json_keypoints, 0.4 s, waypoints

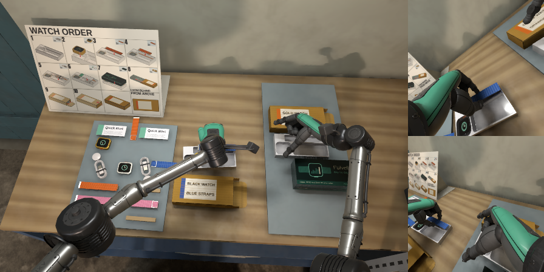R 614 -348 113, -14 63 -77, 98 20 -1, 66, tips 15 -8 124, 15 101 125, 7 43 75, -10 40 66, -22 39 60. L 607 -154 49, 3 0 -100, -100 -8 -3, 9, tips 15 -29 124, 16 -60 126, 7 -45 63, -10 -42 56, -22 -42 51. Base. Camera 186 -154 907, 47 4 -88, 6 -100 -2
{"right": {"points": [629.9, -423.6, 204.8, 571.8, -357.0, 113.0, 655.6, -339.8, 112.2], "thumb": [14.6, -8.2, 124.2], "index": [14.8, 101.2, 125.2], "middle": [6.5, 43.4, 74.7], "ring": [-9.7, 39.8, 66.4], "little": [-21.6, 39.2, 59.5]}, "left": {"points": [603.8, -154.3, 169.1, 592.4, -155.1, 48.8, 621.3, -152.8, 49.6], "thumb": [14.9, -28.5, 124.4], "index": [16.3, -59.9, 125.6], "middle": [6.6, -45.1, 62.8], "ring": [-10.0, -42.5, 56.0], "little": [-22.0, -42.3, 50.9]}, "base": [0.0, 0.0, 0.000]}

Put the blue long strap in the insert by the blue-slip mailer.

{"right": {"points": [629.9, -423.7, 204.3, 571.8, -357.0, 112.6, 655.4, -339.9, 111.8], "thumb": [14.6, -8.2, 124.4], "index": [14.8, 101.4, 125.3], "middle": [6.5, 43.3, 74.8], "ring": [-9.8, 39.8, 66.5], "little": [-21.1, 39.2, 59.3]}, "left": {"points": [604.9, -147.8, 166.9, 597.8, -149.9, 46.7, 617.7, -147.9, 47.2], "thumb": [16.4, -40.5, 121.5], "index": [17.8, -48.9, 122.1], "middle": [6.6, -45.1, 62.7], "ring": [-10.4, -41.9, 56.6], "little": [-21.7, -42.3, 50.7]}}
